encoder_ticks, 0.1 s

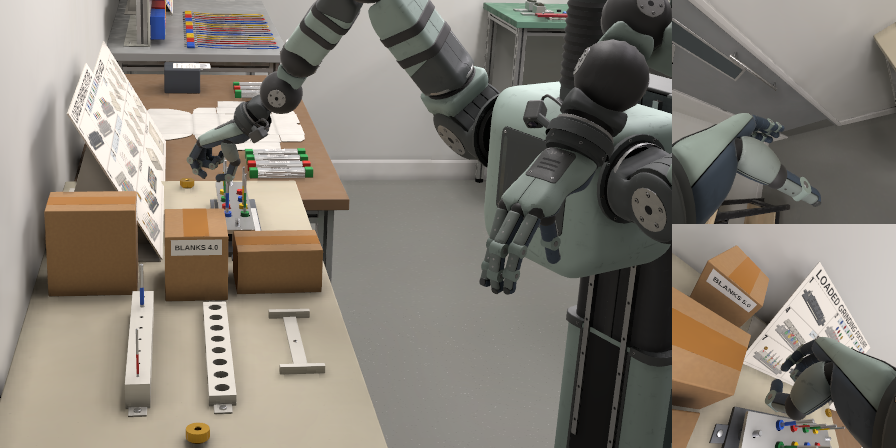R joints 144 4 -59 125 -26 16 8, 382 -523 149, 8 -9 -99, 68 -72 13, 7, tips 15 25 91, 15 54 92, 6 36 62, -8 33 55. L joints 166 55 44 99 80 -13 -43, 470 382 330, 0 0 -100, -97 -23 1, 81, tips 13 10 103, 18 -89 104, 3 -89 105, -11 -90 102. Torso joints 727. Base. Camera 1154 1148 718, -49 -80 -33, -86 51 4
3691,2090,1377,3474,1755,2234,2139,7,15,25,91,15,54,92,6,36,62,-8,33,55,3934,2670,2549,3169,2956,1896,1556,81,13,10,103,18,-89,104,3,-89,105,-11,-90,102,727,0,0,2048

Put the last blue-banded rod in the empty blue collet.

3681,2031,1440,3462,1760,2223,2167,7,15,25,91,15,53,92,6,36,61,-8,34,54,3933,2670,2549,3169,2956,1896,1556,81,13,10,103,18,-89,104,3,-89,105,-11,-90,102,727,0,0,2048
